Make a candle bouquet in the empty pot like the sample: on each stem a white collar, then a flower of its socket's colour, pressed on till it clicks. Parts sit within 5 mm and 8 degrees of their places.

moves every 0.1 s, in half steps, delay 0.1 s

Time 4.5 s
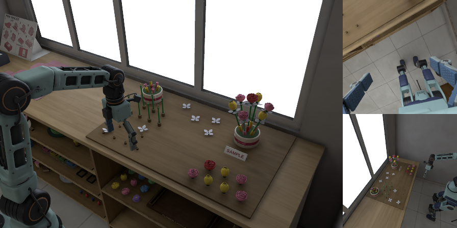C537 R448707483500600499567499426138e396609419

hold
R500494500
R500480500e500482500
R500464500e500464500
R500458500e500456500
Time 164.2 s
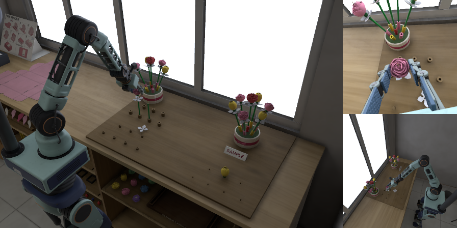C537 R447740622517579559596501472045e417615532

R498510499
R500510500
R500512500
R500512500
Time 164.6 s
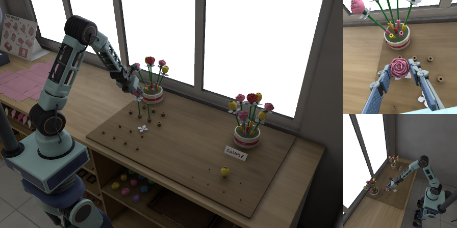C537 R447742622517579559596501472045e417616534

R500512500
R500510500
R500510500
R500510500
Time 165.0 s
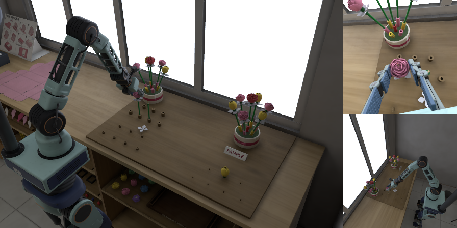C537 R447745622517579559596501472045e418617535

R500512500
R501518498497500501500
R499522497
R498526495
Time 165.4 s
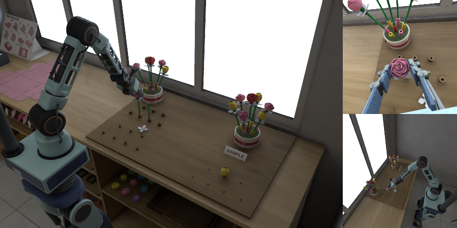C537 R447745623517578560596501472045e418617536

R498532495495500502500
R498534495
R502502501500500500500
R502500501
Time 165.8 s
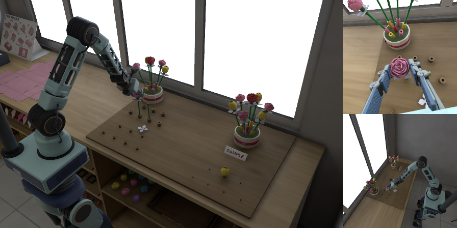C537 R447746623517577561596501472045e418617536

hold
hold
hold
hold
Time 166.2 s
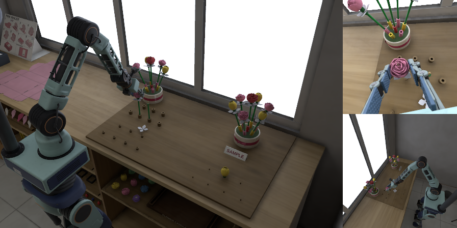C537 R447745623517577561596501472045e418617536

R500494500
R500484500
R502468501
R502458501
R504448506502502501500
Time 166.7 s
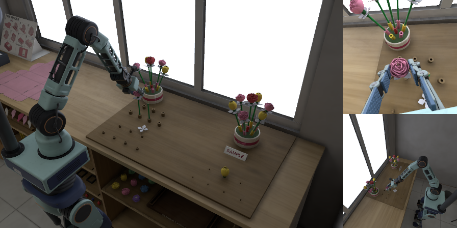C537 R448741623517578561596500472045e417614532

R508446514504502501500
R521444529509506504500
R534446541518510505500
R545448551524512505500
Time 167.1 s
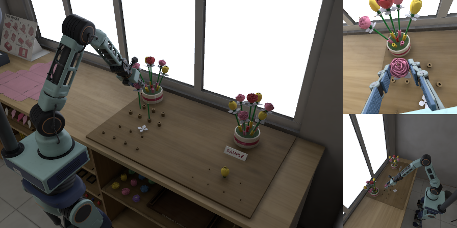C537 R452727629519574565594505467045e418613526

R555448559528514506500
R559458559527516508500
R559470552528516506500
R546490543522512504500
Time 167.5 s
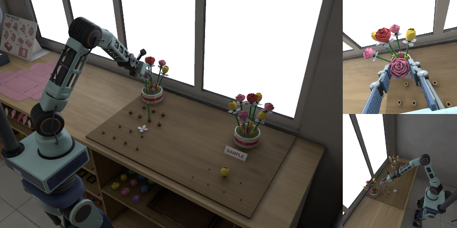C537 R463719640523563575590516460045e425617527

R531508531516508504500
R516518519508506501500
R505518510
R499508504
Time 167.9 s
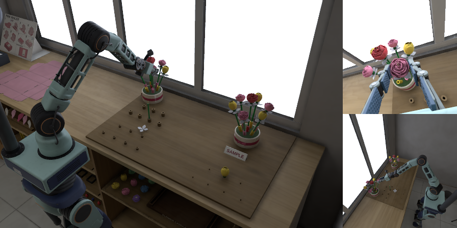C537 R469721647526556579587522457045e428621532

hold
hold
hold
R500502500
R498504499
